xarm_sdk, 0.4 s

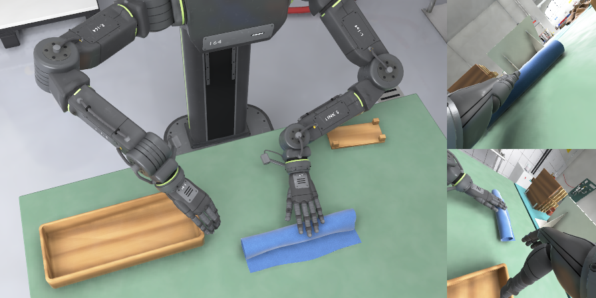R 572 -227 138, 0 0 -100, 72 69 1, 81, tips 12 -11 103, 18 89 104, 3 90 105, -10 90 102, -24 87 86. L 582 23 -10, 48 -7 -88, -87 14 -48, 25, tips 46 -87 63, 23 -121 81, 4 -129 86, -15 -122 82, -34 -104 71. Base. Camera 1107 -319 1207, -53 15 -83, 27 96 0
right.set_servo_cartesian([571.8, -226.9, 138.3, 179.7, -0.1, 133.7])
right.set_gripper_position(850)
right.move_thumb(12.5, -10.7, 103.1)
right.move_index(17.6, 89.4, 104.1)
right.move_middle(3.2, 89.6, 105.1)
right.move_ring(-10.5, 90.4, 102.2)
right.move_little(-23.7, 87.4, 86.0)
left.set_servo_cartesian([582.4, 23.2, -9.7, -151.3, 0.3, -99.0])
left.set_gripper_position(264)
left.move_thumb(46.5, -87.2, 62.8)
left.move_index(22.5, -120.9, 80.6)
left.move_middle(3.7, -128.7, 86.0)
left.move_ring(-14.6, -121.9, 81.6)
left.move_little(-33.6, -104.0, 70.7)
base.move(0.0, 0.0, 0.0)

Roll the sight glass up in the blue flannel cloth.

right.set_servo_cartesian([572.4, -226.7, 138.0, 179.7, -0.1, 133.7])
right.move_thumb(12.5, -10.9, 103.4)
right.move_index(17.6, 89.6, 104.5)
right.move_middle(3.1, 89.2, 105.0)
right.move_ring(-10.4, 90.2, 101.9)
right.move_little(-23.7, 88.1, 85.6)
left.set_servo_cartesian([644.4, 22.9, -10.2, -151.6, 0.2, -99.0])
left.set_gripper_position(252)
left.move_thumb(46.6, -87.7, 63.0)
left.move_index(22.5, -118.2, 84.0)
left.move_little(-34.9, -106.6, 65.0)
base.move(0.0, 0.1, 0.0)
